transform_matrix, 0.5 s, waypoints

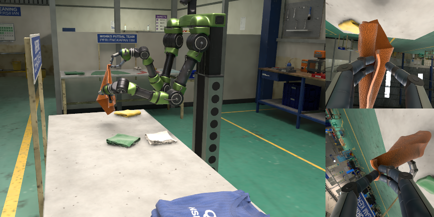R 579 -64 1227, 79 0 -62, -60 20 -77, 0, tips 0 -10 145, 12 5 147, -12 5 146. L 634 -11 1042, 0 -93 -38, 100 0 0, 23, tips 0 21 146, 12 -19 146, -12 -19 146. Base. Camera 934 2051 1441, -31 -92 -23, -95 32 1
right matrix: -0.124 -0.603 0.788 0.579 -0.979 0.204 0.002 -0.064 -0.162 -0.771 -0.616 1.227; gripper: 0.000; thumb: 0.000 -0.010 0.145; index: 0.012 0.005 0.147; middle: -0.012 0.005 0.146
left matrix: -0.003 1.000 0.003 0.634 0.376 0.004 -0.927 -0.011 -0.927 -0.002 -0.376 1.042; gripper: 0.023; thumb: 0.000 0.021 0.146; index: 0.012 -0.019 0.146; middle: -0.012 -0.019 0.146
base: 0.000 0.000 0.000

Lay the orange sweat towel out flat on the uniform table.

right matrix: -0.124 -0.603 0.788 0.579 -0.979 0.205 0.002 -0.064 -0.162 -0.771 -0.615 1.227; thumb: 0.000 0.016 0.130; index: 0.012 -0.016 0.135; middle: -0.012 -0.017 0.135
left matrix: -0.003 1.000 0.001 0.629 0.377 0.002 -0.926 -0.011 -0.926 -0.002 -0.377 1.043; gripper: 0.005; thumb: 0.000 0.010 0.146; index: 0.012 -0.010 0.147; middle: -0.012 -0.011 0.147
